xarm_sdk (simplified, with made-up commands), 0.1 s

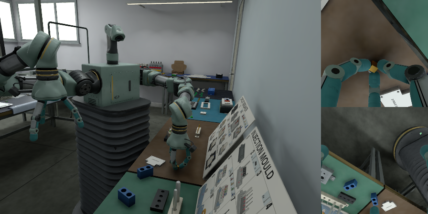R 314 -478 241, 0 0 -100, -49 87 0, 142, tips 0 -82 147, 71 41 147, -71 41 147. L 546 -102 28, 0 0 -100, 16 -99 0, 12, tips 0 14 146, 13 -8 146, -11 -7 147. Base. Camera 958 -755 485, -59 76 -26, 78 62 4
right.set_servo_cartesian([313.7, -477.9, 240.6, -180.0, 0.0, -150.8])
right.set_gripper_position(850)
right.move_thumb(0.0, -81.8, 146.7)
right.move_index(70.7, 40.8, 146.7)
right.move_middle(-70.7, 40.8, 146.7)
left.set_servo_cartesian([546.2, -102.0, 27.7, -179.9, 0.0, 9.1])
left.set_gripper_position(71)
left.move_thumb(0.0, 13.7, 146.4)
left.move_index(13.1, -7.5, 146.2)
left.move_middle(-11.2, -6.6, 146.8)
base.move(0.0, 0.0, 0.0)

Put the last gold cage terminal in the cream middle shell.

right.set_servo_cartesian([313.6, -477.8, 240.7, -180.0, 0.1, -150.8])
left.set_servo_cartesian([522.6, -73.4, 56.2, -179.8, 0.1, -3.9])
left.set_gripper_position(0)
left.move_thumb(0.0, 12.9, 145.8)
left.move_index(11.7, -7.1, 145.5)
left.move_middle(-9.7, -5.5, 145.9)
base.move(-0.1, 0.0, 0.0)
